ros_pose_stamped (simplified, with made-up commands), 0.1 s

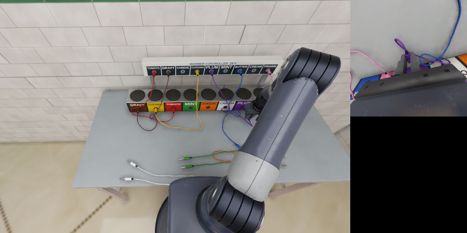R 525 -264 838, 16 0 -99, -2 100 0, 12. Base. Head 0 55. Camera 13 153 1572, 57 0 -82, 0 -100 0
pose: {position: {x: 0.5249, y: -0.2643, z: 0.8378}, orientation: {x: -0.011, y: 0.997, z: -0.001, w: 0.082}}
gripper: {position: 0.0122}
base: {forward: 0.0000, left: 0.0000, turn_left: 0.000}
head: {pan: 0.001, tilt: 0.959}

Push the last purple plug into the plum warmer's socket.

pose: {position: {x: 0.5424, y: -0.2624, z: 0.8268}, orientation: {x: -0.011, y: 0.997, z: 0.002, w: 0.082}}
gripper: {position: 0.0000}
